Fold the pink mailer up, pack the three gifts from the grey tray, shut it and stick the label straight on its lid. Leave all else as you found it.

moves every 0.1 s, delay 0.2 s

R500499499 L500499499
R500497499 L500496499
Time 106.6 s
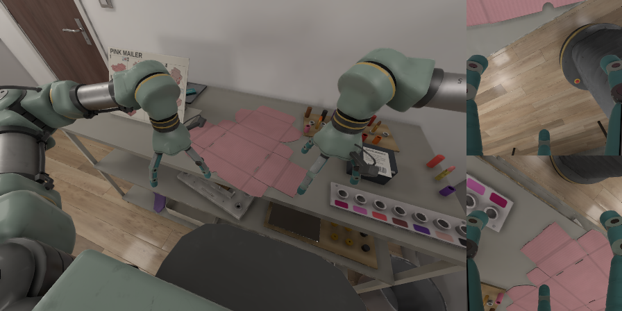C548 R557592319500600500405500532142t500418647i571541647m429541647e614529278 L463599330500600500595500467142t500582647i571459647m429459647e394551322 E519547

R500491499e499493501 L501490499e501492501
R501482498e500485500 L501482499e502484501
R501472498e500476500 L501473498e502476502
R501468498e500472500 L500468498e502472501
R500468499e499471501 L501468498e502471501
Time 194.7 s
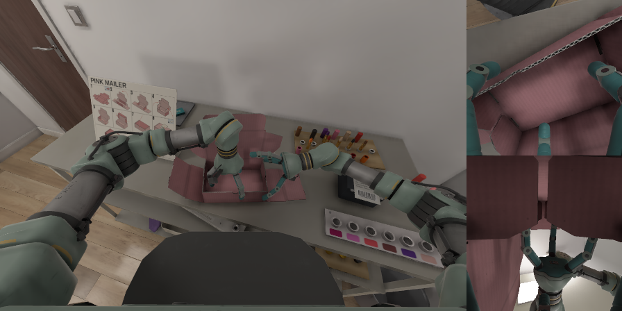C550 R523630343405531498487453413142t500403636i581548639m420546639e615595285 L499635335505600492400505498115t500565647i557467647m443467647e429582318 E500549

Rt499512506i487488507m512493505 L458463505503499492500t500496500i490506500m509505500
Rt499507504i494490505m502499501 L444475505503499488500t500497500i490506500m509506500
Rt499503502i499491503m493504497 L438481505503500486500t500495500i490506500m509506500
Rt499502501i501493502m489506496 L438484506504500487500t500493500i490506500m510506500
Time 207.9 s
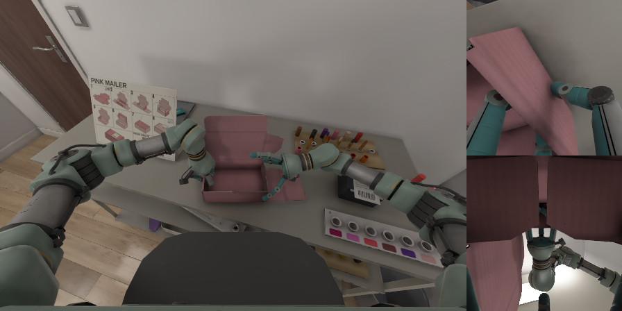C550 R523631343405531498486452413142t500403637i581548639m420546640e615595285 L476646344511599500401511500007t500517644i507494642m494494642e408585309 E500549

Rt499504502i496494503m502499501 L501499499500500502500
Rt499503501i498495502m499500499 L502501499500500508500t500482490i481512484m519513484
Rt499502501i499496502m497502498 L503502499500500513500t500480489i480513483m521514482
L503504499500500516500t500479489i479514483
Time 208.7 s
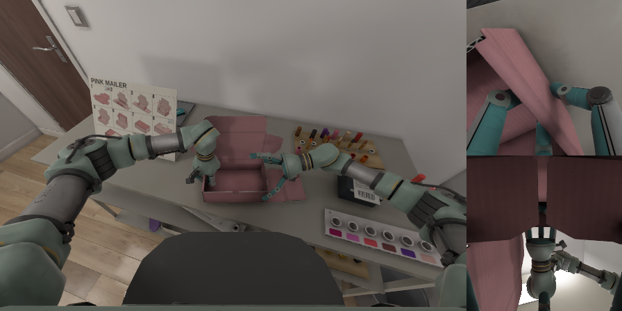C550 R523631343405531498486452413142t500403637i581547639m423545641e615595286 L476648344492600500400492499004t500516644i506496641m495496642e416581314 E500549

Rt499505503i495494504m499500500 Lt500475485i476514479
Rt499504502i498495502m497502498 L499506499t500474484i475515478m525515477
Rt499503502i499496502m496502498 Lt500473483i475515477m525516476
Rt499502501i499497501m495503497
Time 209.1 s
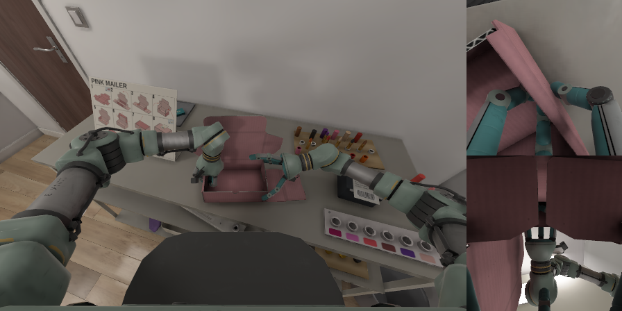C550 R523631343405531498486452413142t500403637i580547639m426543643e615595286 L476648345483599500401483499004t500516644i505496641m495496641e422578318 E500549

Rt499502501i500498501m496502498 L499508499500501502500
Rm496502498 L500511499500501506500
Rt499504502i498497502m499500500 L500515499500501509500m526516476e523497507
Rt499505503i495495503m503498501 L500518499499500511500e526497507
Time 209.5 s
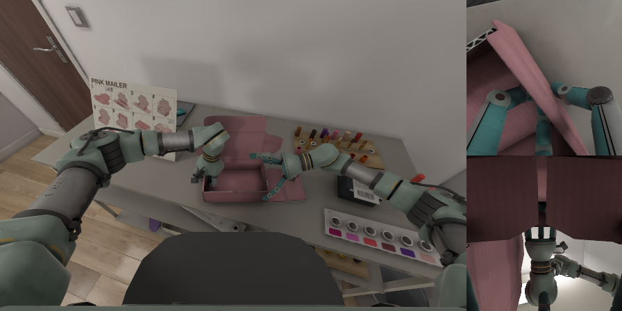C550 R523631343405531498486452413142t500402636i582548639m421546640e615595286 L476648345482598500402482499003t500516644i505496641m495496641e422578318 E500549

Rt499506503i494495504m504498502 L499519499499500509500e522499505
Rt499506504i494494504m505498502 Lm525516476
Rt499509505i492493505m506497503
Rt499510506i490492506m507496504 Lm525515477
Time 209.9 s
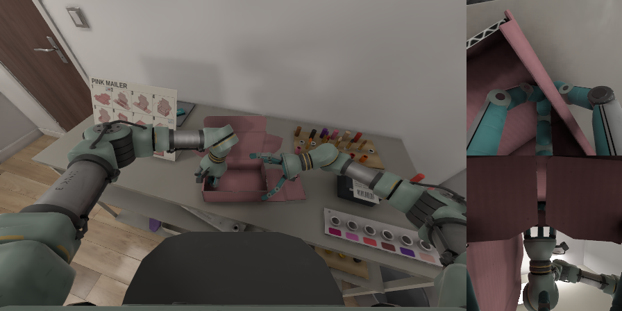C549 R523631344405531498486452413142t500403636i580547639m423544641e614595287 L477649346471596500404471499004t500518644i505497640m496497640e429574322 E500549

Rt499509504i492492505m504497502
Rt499506504i495494504m499500500
Rt499503502i499495502m494503497 L498515499502501497500t500475486i480512484m521513483
Ri500496501m493504496 L499513499507502492500t500478489i483510488m517511487
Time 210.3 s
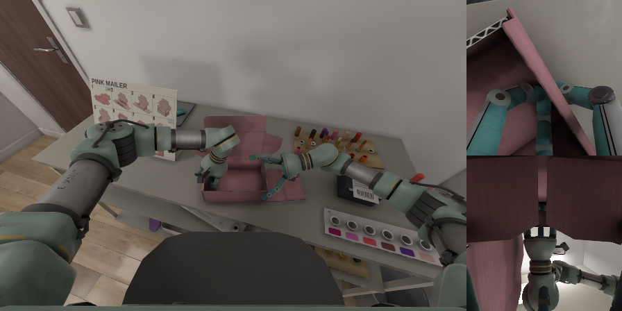C549 R523631344405531498486453413142t500404637i580547640m429541644e614595287 L477649346470595500405470499004t500518644i505497640m496497640e430574322 E500549

Rt499503502i500497501m494504497 L499512500512502488500t500481491i486508491m515509490
Rt499503502m495503498 L498511501515502485500t500482493i488506493m513507492
Rt499502501i500498501m497502498 L498511503517503485500t500483493i489506494m511506493
Rm498501499 L498508504517503486500t500485494i489505494m510506493
